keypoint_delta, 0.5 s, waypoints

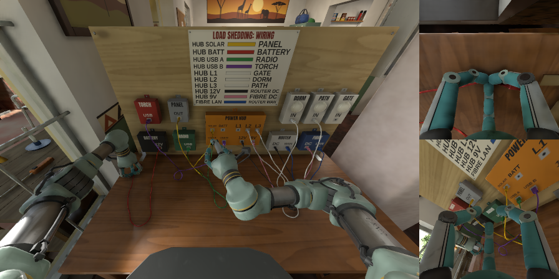R 18 349 429, -31 0 95, 16 99 5, 32, tips 0 -24 146, 21 12 147, -20 12 146. L -417 607 510, 0 100 0, -50 0 87, 1, tips 0 8 133, 8 -5 133, -7 -5 133. Base. Head 0 36. Camera 607, 0 59 81, 100 0 0

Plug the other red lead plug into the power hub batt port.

R499500500499496499500505499t500499500i500500500m500500500 L526500452502500496498500504t500492495i490506492m511507492 B500500500
